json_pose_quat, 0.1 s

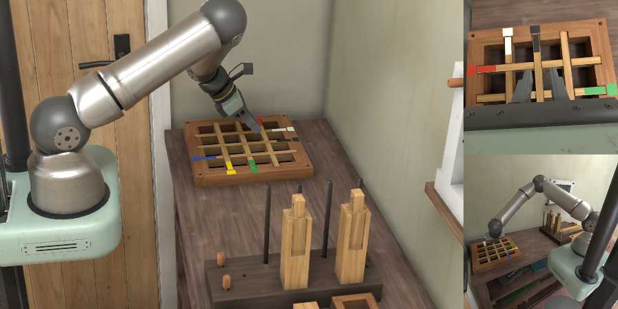R 497 405 88, 62 0 -79, 1 -100 0, 25. Base. Camera 157 -1336 1041, 14 85 -51, 99 -15 1
{"arm": {"position": [0.497, 0.405, 0.088], "rotation": [0.001, -0.945, -0.005, -0.326], "gripper": 0.025}, "base": [0.000, 0.000, 0.000]}

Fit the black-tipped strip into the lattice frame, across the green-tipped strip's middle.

{"arm": {"position": [0.479, 0.388, 0.117], "rotation": [0.001, -0.945, -0.006, -0.326], "gripper": 0.065}}
